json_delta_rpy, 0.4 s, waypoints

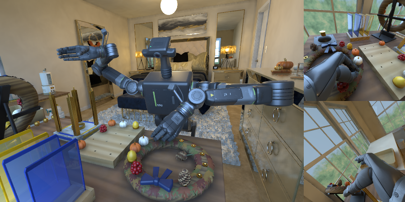R 431 -382 397, 98 2 -18, 5 -99 15, 96, tips 15 -12 123, 21 106 124, 4 106 125, -13 107 122, -28 104 102. L 479 51 53, -5 -64 -76, -100 8 0, 0, tips 14 -41 124, 23 -49 125, 6 -49 124, -10 -41 60, -21 -40 55. Base. Camera 992 247 357, -89 -36 -27, -36 93 -4

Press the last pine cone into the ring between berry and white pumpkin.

{"right": {"position": {"x": -0.1, "y": -0.1, "z": 0.1}, "rotation": {"roll": 0.0, "pitch": -0.1, "yaw": 0.0}}, "left": {"position": {"x": -1.2, "y": -0.9, "z": 0.2}, "thumb": {"thumb_x": 0.7, "thumb_y": -3.6, "thumb_z": -1.3}, "index": {"index_x": 0.1, "index_y": 0.6, "index_z": -0.9}, "middle": {"middle_x": 0.0, "middle_y": 0.6, "middle_z": -0.2}, "ring": {"ring_x": -0.1, "ring_y": -0.2, "ring_z": -0.2}, "little": {"little_x": 0.4, "little_y": -0.2, "little_z": 0.0}}}
